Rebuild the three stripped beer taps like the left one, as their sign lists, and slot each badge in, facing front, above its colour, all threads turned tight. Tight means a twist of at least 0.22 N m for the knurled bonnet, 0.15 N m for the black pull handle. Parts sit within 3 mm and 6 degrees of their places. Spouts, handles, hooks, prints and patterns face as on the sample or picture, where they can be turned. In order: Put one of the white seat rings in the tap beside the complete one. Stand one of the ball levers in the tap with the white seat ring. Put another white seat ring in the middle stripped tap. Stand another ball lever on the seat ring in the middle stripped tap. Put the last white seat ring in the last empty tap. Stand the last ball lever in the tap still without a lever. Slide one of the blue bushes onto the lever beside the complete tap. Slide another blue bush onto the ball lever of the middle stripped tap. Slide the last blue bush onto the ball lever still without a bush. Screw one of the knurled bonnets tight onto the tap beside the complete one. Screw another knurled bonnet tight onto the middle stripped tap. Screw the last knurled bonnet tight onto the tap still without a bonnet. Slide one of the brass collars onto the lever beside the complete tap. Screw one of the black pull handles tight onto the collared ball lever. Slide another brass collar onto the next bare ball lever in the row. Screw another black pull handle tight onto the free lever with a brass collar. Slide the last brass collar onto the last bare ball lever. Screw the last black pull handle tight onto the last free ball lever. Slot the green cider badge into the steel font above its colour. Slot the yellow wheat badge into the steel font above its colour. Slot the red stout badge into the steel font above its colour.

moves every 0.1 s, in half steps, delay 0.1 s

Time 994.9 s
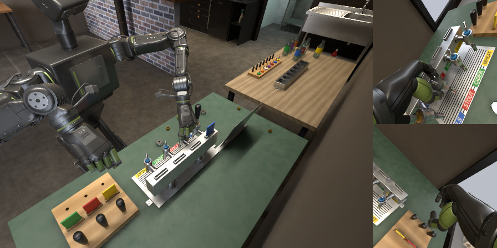C543 R446613326500600500585500448015t517526606i517568608m506543574r490541566l478539559e358592317 L501655398500600501477499597042t516483625i524427626m506426625r491460561l479460555e493583494

L497496502500440500500t499500500r500500502l500500503
L498498501499430498500r500500502
L500498500497418500500l500500502
L498498501498406501500r499500502
L498498501500396503500
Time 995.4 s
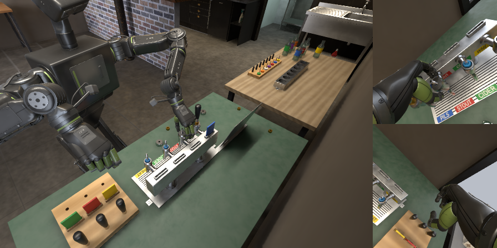C543 R446613326500600500585500448015t517526606i517568608m506543574r490541566l478539559e357592317 L501655398500600500427500569049t515485625i524422626m506421625r491460564l478461559e492582488

L496500501501390502500e486504404
L496500501501390502500r500499501
L495500504501390502500t500494500i500506500m500505500e475516403
L497502505501388502500
L495500504501388502500t500495500i500506500m500505500
